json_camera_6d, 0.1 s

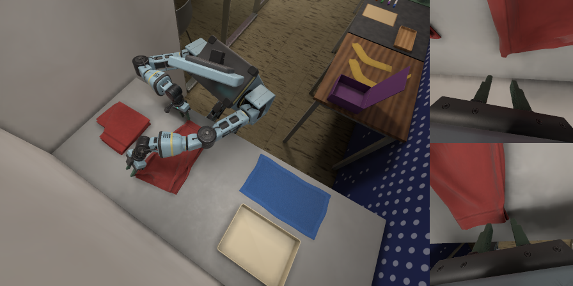R -186 -166 1228, 18 54 82, -80 -41 44, 39. L -455 152 1047, -53 68 51, 61 72 -32, 39. Base. Camera 1907, 4 -43 -90
{"right": {"position": [-0.186, -0.166, 1.228], "rotation": [-0.577, 0.736, -0.354, -0.797, -0.411, 0.443], "gripper": 0.039}, "left": {"position": [-0.455, 0.152, 1.047], "rotation": [0.588, -0.143, 0.796, 0.612, 0.722, -0.322], "gripper": 0.039}, "base": [0.000, 0.000, 0.000]}

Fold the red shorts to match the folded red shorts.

{"right": {"position": [-0.190, -0.173, 1.216], "rotation": [-0.670, 0.668, -0.324, -0.728, -0.502, 0.468], "gripper": 0.039}, "left": {"position": [-0.442, 0.135, 1.025], "rotation": [0.646, -0.157, 0.747, 0.576, 0.742, -0.343], "gripper": 0.039}, "base": [0.000, 0.000, 0.000]}
